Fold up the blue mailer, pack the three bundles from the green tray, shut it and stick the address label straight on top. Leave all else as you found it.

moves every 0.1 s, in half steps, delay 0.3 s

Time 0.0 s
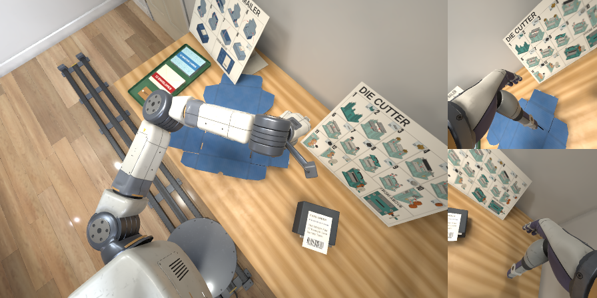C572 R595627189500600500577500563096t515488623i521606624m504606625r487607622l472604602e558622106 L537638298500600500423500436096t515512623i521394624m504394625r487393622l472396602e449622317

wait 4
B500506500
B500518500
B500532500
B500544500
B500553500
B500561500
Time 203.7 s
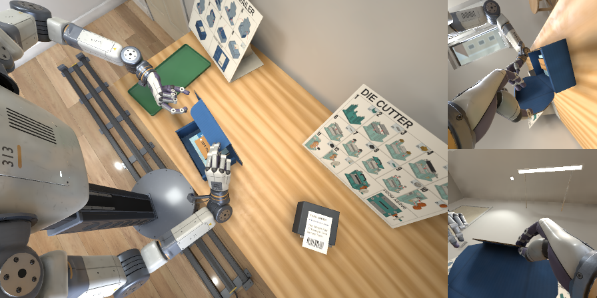C572 R483649298513491599490401493000t509541623i522550624m508555626r490543555l478542551e420655208 L452656346593535493508500600054t515488624i524419626m506419626r490460566l479461559e337609396

R495488492489500513500t509525488m499479488
R491476493486500521500t510525488
R491468495482500528500i494490495m497482491
R496466498481500532500t508528487m497485492
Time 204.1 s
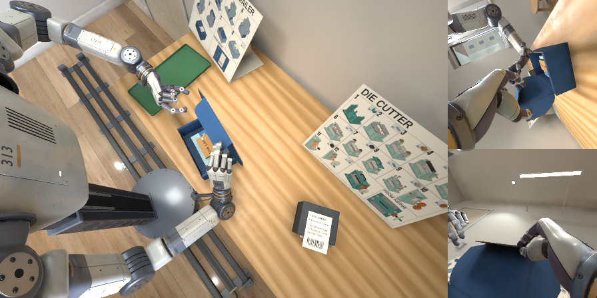C572 R483650299512491599488401492000t508542623i524550624m507557626r490543555l478542551e422655207 L452656346593535493508500600054t515488624i524419626m506419626r490460566l479461559e337610396

R498468498481500532500
R502472500483502532500t510529486i496488494m500484490
R502476500483502530500
R504478502483500530500t511529486m501485491
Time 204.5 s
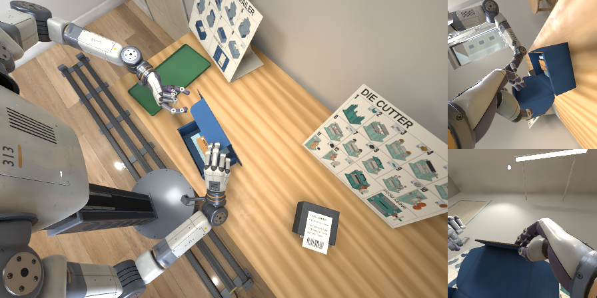C572 R481645298512503599504400503000t508540624i524550624m504554625r490543555l478542551e417653199 L452656346593535493508500600054t515488624i524419626m506419626r490460566l479461559e337610396

R504478504483500530500t509527488m498488493
R504482502488500521500t504512496i498494498m498494497
R500490502493500511500t499499500i500501500m500501500
R500498500t500497500i500502500m501503500
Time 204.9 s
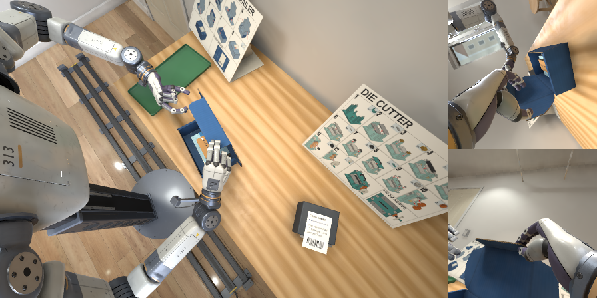C572 R482641298510518598526405515000t510540624i523551624m508553625r490543555l478542551e417650189 L452656346593535493508500600054t515488624i524419626m506419626r490460566l479461559e337609396

Rt500496500i500504500m501505500
Rt503488500i500513500m500513500r500499502l500499501
Rt504487500i500517500m500513500r500498506l501498505
Rt504490500i500512500r500499505l501499504
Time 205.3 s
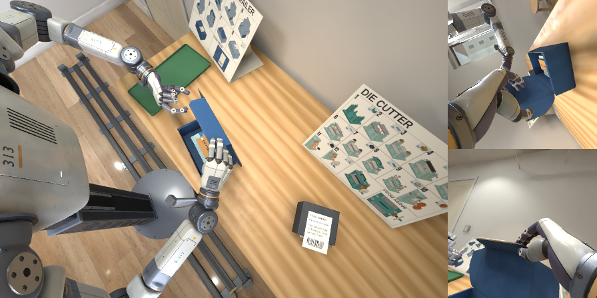C572 R482639298508525596535409521001t509537624i523553625m507554625r490543555l478542551e420647185 L452656346593535493508500600054t515488624i524419626m506419626r490460566l479461559e337609396

Rt503496500r500499507l501499506
hold
Rr500499505l500499504
Rr500500502l500500502
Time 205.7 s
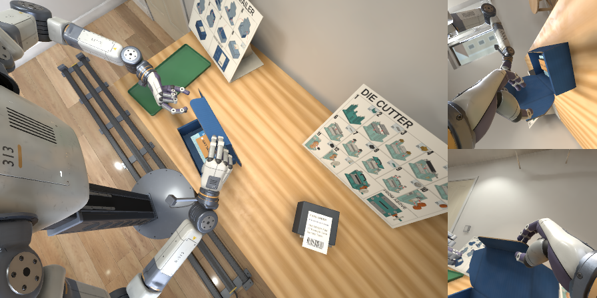C572 R482639298508525596535409521027t513526624i523568625m507567625r490541560l478540554e420647185 L452656346593535493508500600054t515488624i524419626m506419626r490460566l479461559e337609396

Rt501500500r500500502
Rl501500501
hold
hold
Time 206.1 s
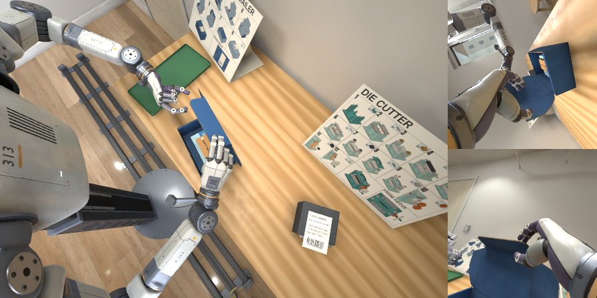C572 R482639298508525596535409521029t515525624i523569625m507568625r490540566l478539559e420647185 L452656346593535493508500600054t515488624i524419626m506419626r490460566l479461559e337609396

hold
hold
hold
R502498500
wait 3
R498494458
R497490420500500498500t500499500i500501500m500501500e473472446
R497494424495498486500e481472449
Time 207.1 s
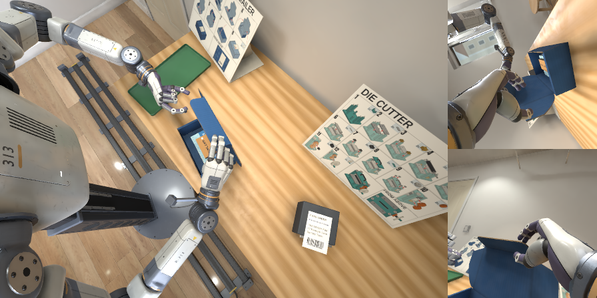C572 R482639298508525596535409521029t515525624i523569625m507568625r490540566l479539560e420647185 L452656346593535493508500600054t515488624i524419626m506419626r490460566l479461559e337609396

R500502458490496473500t500498500i500502500m500502500
R507508483487496465500
R507512491487494463500t500498500i500502500m500503500
R507514491485494463500
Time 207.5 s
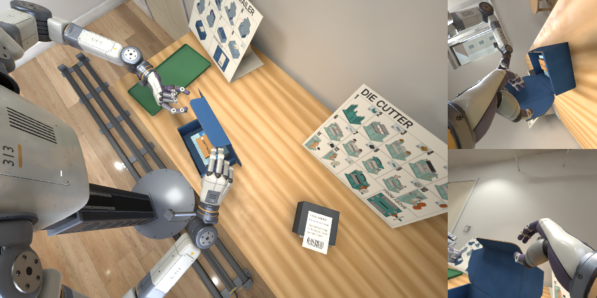C572 R482638287509526596532408522030t515524624i523569625m507569625r490540566l479539560e417643177 L452656346593535493508500600054t515488624i524419626m506419626r490460566l479461559e337609396

R507514491485494463500t500498500i500502500m500503500
R507516491487496463500t500498500
R507518493487496463500t500497500i500503500m500502500
R509518493485494463500
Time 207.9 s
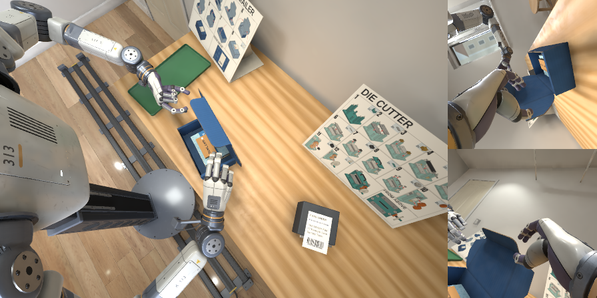C572 R483640284513533594508406532034t515522624i523571625m507572625r490540566l479539560e421641174 L452656346593535493508500600054t515488624i524419626m506419626r490460566l479461559e337609396

R509518493485494463500t500497500i500503500m500502500
R507518491485494463500
R507518493487494463500t500498500i500502500m500502500
R508516495487496463500
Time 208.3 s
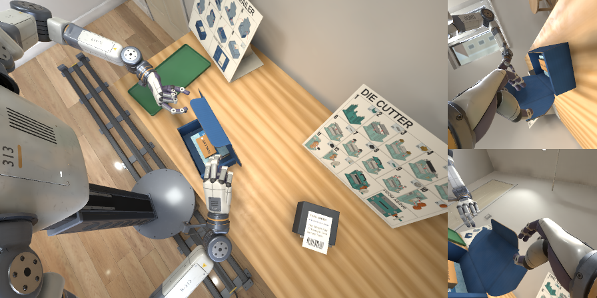C572 R485644283519538591483410541039t515520624i523574625m507574625r490540566l479539560e426639173 L452656346593535493508500600054t515488624i524419626m506419626r490460566l479461559e337609396

R508516497487496463500t500498500i500502500m500502500
R510514499485496463500
R512516501485494463500t500498500i500502500m500502500
R512516501485494465500
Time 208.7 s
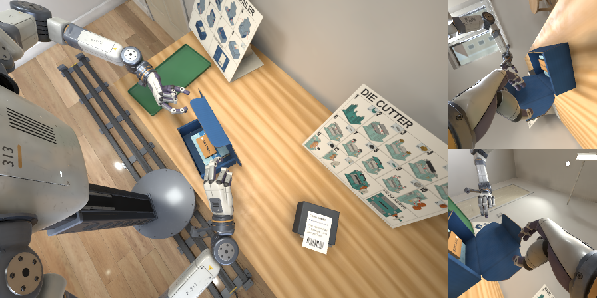C572 R487648281526540588459422548044t515518624i523576625m507576625r490540566l479539560e430637172 L452656346593535493508500600054t515488624i524419626m506419626r490460566l479461559e337609396

R512514503485494465500t501498500i500502500m500502500 L502500500
R511510505485496463500 L511500505500498500500
R513510509487496463500t500498500m500502500 L519500508
R513510509487496463500 L525500512500496500500
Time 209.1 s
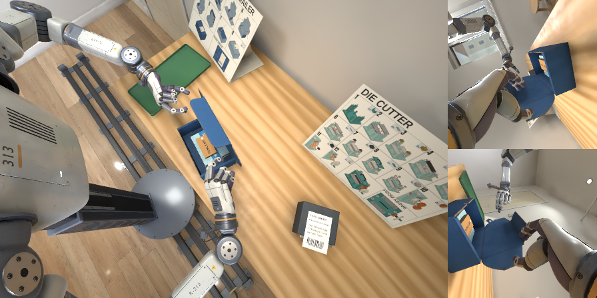C572 R490651281533541585439441553047t514516624i523578625m507578625r490540566l479539560e434636171 L452656346593535493508500600054t515488624i524419626m506419626r490460566l479461559e337609396

R515512511485494463500t500498500i500502500e519498506 L525500512
R515510511485494463500 L527500514
R515510511485494463500t500498500m499501500 L525500512500498500500
R513510511487496463500 L525500512500496500500
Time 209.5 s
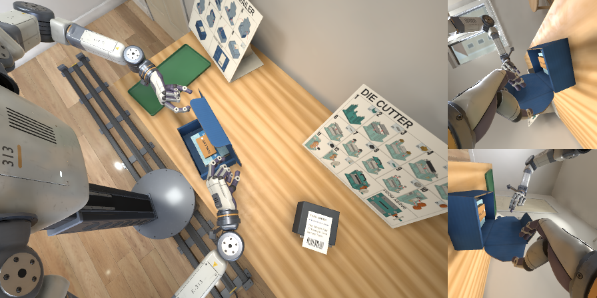C572 R492653282541540582425463556051t515514624i523579625m507580625r490540566l479539560e438634171 L455656347593535494507500600054t515488624i524419626m506419626r490460566l479461559e339611396

R513510509487496467500 L523498510
R509506505492496479500m500501500 L517498507
L506500503
hold
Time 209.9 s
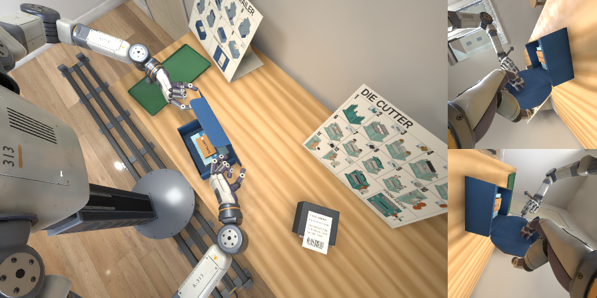C572 R496655284548537580417490555054t515512624i524581625m506581625r490540566l479539560e442633172 L460656350594535496505500600054t515488624i524419626m506419626r490460566l479461559e342612396

hold
hold
hold
R515500509500502500500 L515500507
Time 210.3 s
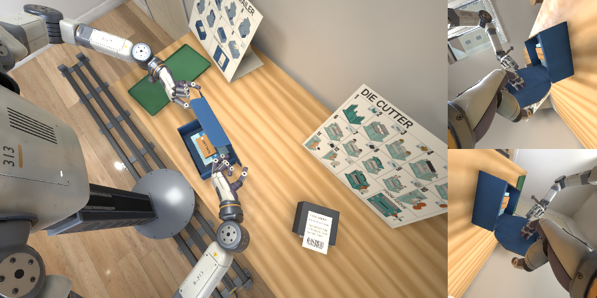C572 R497656285550535579416500554055t515512624i524581625m506582625r490540566l479539560e443633172 L462656351594535496504500600054t515488624i524419626m506419626r490460566l479461559e344613396

R526500520 L529500509500498500500
R517502531500510500500 L536502497500490498500
R497502534502520498500 L530502479500480498500
R482500528502530498500 L513500469500472496500
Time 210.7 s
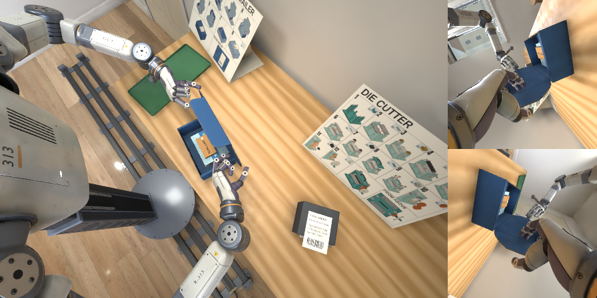C572 R498655286551534579416500554055t515512624i524581625m506582625r490540566l479539560e444633173 L464655351594535496504500600054t515488624i524419626m506419626r490460566l479461559e345613396

R477500516502536498500 L501496472502466496500
R478500506502536498500e469504487 L494498476500464496500
R480500504504534498500 L492498483500464496500
R474498504504530498500 L488502479500470498500
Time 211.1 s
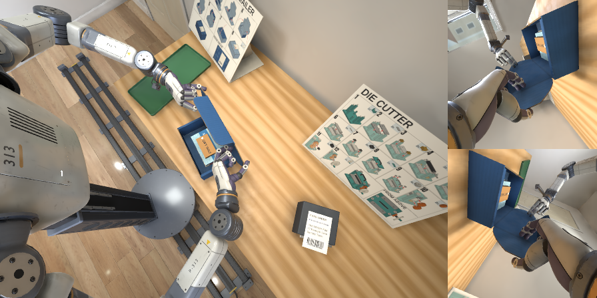C572 R498656292562534570425500566055t515512624i524581625m506582625r490540566l479539560e444635175 L469656348594533510489500599055t515489624i524419626m506419626r490460566l479461559e349615396

R470498503502524498500t501504500 L482502478502476500500t500496500
R476500500500514500500 L484500481500486500500t500495500m500499500
R488500501500506500500t500509500i500497500m500498500r500500499 L493500489t500493500
Rt500517499i500493500m500494499r500500497l500500498 Lt500492500i499503499m500503499
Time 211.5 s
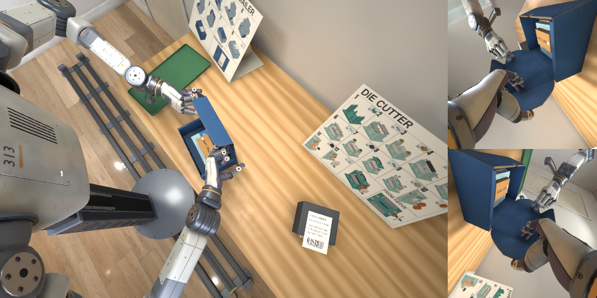C572 R494656292578531554443500582060t515507624i524581625m506582625r490540566l479539560e431640176 L466656345589531533465500594058t515493624i524419626m506419625r490460566l479461559e355609400

Rt501525498i499490499m500490498 Lt501485500i499506500m500507499r500499498l500500498
Rt501523498r500500497l501500497 Lt501478498i499509499m500510498r500500497l501500497
Rt499500500i500507500m500505501r500500502l500500501 Lt500495500i500497500m500497500r500500501l500500501
Rt499491501m500509502r500500502 Lm500494501l500500502
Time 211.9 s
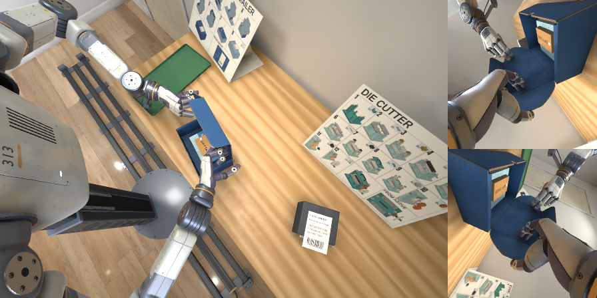C572 R493655291580531552446500584049t516512624i523575625m506576624r490540564l479539558e427642177 L465656344588531536463500593056t515493624i523421625m506421625r490460565l479461559e356610400

Rt499487501i501509501 Lr500500502l500500502
R502502500t499493500r500500501l500500501 Lt500502500
Lm500499500
hold
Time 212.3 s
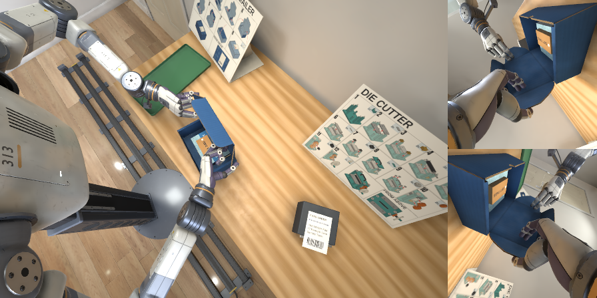C572 R493656292580531552445500584056t515510624i523581625m506581625r490540565l479539559e427642177 L465656344588531535463500593055t515489624i523419625m506419625r490460566l479461560e356610400

Rt500502500
Rt500503500 Lt500498500
Rt500504500
Rt499505501 L502500498500490500500t500497500
Rt499506501 L505500493500474500500
